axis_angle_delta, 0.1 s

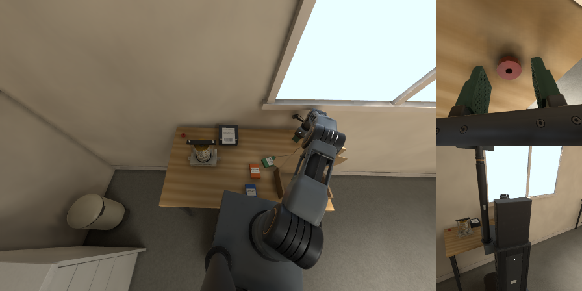R 643 -193 32, 0 0 -100, 74 -67 0, 52. Base. Head 13 58. Camera 8 182 782, 52 12 -85, 23 -97 0

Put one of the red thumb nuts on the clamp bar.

position: 0.0 0.0 -1.3; rotation: -0.25 -0.91 -0.34 0.1; gripper: 4.0
